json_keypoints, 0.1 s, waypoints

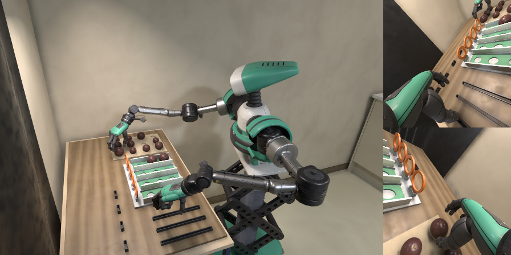R 719 -159 925, 12 13 -98, 66 73 18, 65, tips 15 8 124, 24 87 125, 6 88 125, -10 40 66, -21 39 60. L 465 378 978, 9 -3 -100, -94 34 -10, 71, tips 15 -4 125, 24 -90 126, 7 -89 125, -10 -40 66, -21 -39 59. Base. Camera 501 1096 1681, -13 -88 -45, -99 12 4
{"right": {"points": [704.0, -173.6, 1043.4, 691.0, -189.7, 917.8, 746.7, -127.4, 932.8], "thumb": [14.8, 7.5, 124.2], "index": [23.9, 87.2, 125.3], "middle": [5.8, 87.5, 125.5], "ring": [-9.9, 40.1, 65.9], "little": [-21.2, 38.8, 59.6]}, "left": {"points": [453.3, 382.2, 1097.3, 422.1, 393.6, 973.4, 507.2, 363.2, 982.4], "thumb": [14.5, -3.7, 124.7], "index": [24.1, -89.6, 125.7], "middle": [6.7, -89.5, 125.1], "ring": [-9.6, -39.9, 65.7], "little": [-21.4, -39.0, 59.3]}, "base": [0.0, 0.0, 0.000]}

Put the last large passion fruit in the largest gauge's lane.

{"right": {"points": [703.3, -172.3, 1024.1, 693.2, -185.6, 899.2, 743.6, -129.1, 912.8], "thumb": [15.2, 12.4, 124.2], "index": [23.9, 82.5, 125.3], "middle": [5.8, 82.8, 125.4], "ring": [-10.0, 40.2, 66.1], "little": [-21.5, 39.7, 59.5]}, "left": {"points": [452.5, 382.0, 1097.8, 421.1, 393.3, 973.9, 506.5, 363.9, 982.8], "thumb": [14.7, -3.4, 124.5], "index": [24.0, -89.7, 125.7], "middle": [6.6, -89.5, 125.1], "ring": [-9.7, -40.1, 65.0], "little": [-20.8, -39.1, 58.4]}, "base": [0.2, -0.2, -0.001]}
